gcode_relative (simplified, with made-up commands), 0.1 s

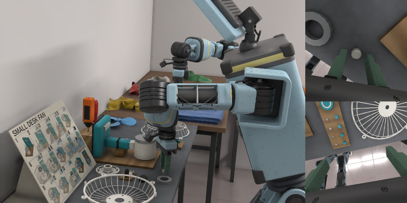R 380 -327 233, 0 0 -100, 0 -100 0, 110. L 365 53 26, 0 0 -100, 49 -87 0, 36. Base. Camera 125 1689 734, 18 -95 -26, -98 -19 5

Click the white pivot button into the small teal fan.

T2 G91 G1 X-0.3 Y0.7 Z-1.9
